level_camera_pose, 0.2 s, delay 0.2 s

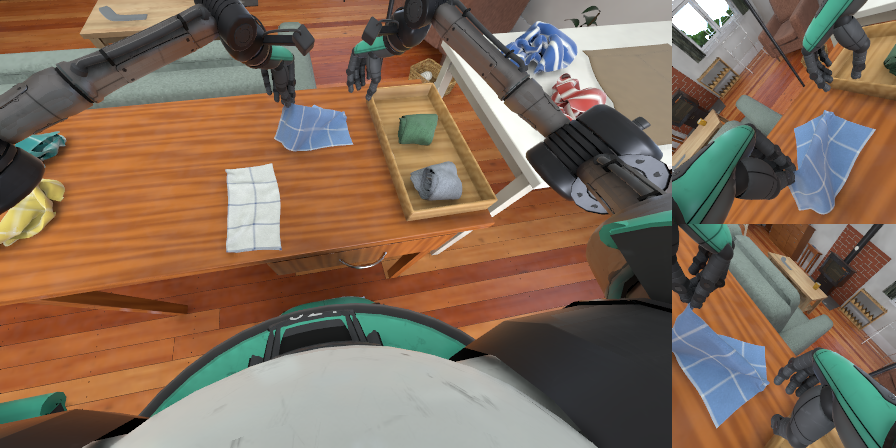R 71 372 547, -6 100 -5, -58 0 81, 34, tips 10 21 123, 26 71 127, 3 69 126, -13 72 122, -28 70 109. L -105 354 481, 1 100 0, -23 0 -97, 0, tips 16 -44 124, 22 -53 127, 5 -47 125, -12 -47 122, -28 -49 109. Base. Head -10 58. Camera 1273, 2 91 42, 100 -2 0
R518593387494600495442500581034t500500500i500500500m500500500r500500500l500500500 L474588370501600500477500403000t500500500i500500500m500500500r500500500l500500500 B500500500 E500500

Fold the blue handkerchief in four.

R514599392486599490440500580038t503499501i496502498m501503500r501501500l501505500 Lt503468483i496523490m500509495
